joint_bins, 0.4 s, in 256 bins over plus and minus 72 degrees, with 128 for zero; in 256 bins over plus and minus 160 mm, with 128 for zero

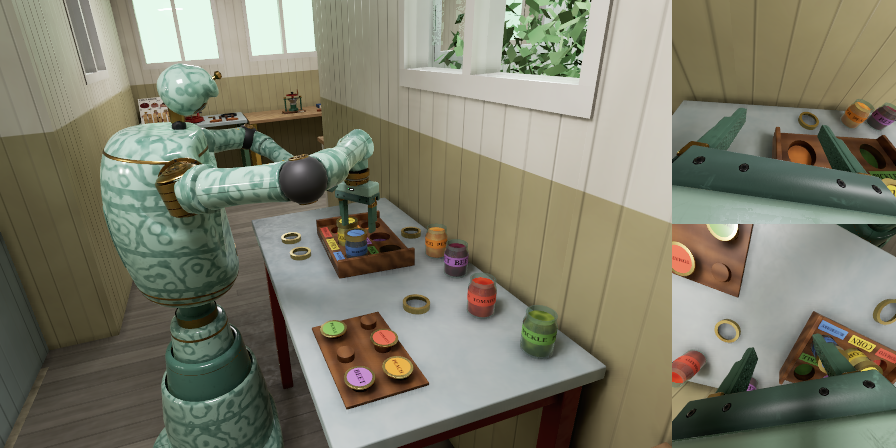R joints 109 47 -100 104 -114 105 -11, 474 -222 204, 0 2 -100, -56 83 1, 78. L joints 89 52 -106 112 13 -56 -69, 611 197 170, 92 -20 -35, -22 -98 0, 100. Torso joints 353. Base. Camera 130 -1220 662, 25 88 -40, 95 -30 -6

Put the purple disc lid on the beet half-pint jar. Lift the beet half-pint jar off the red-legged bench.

130 134 127 130 128 129 121 181 128 128 128 128 128 128 128 233 128 128 128 128
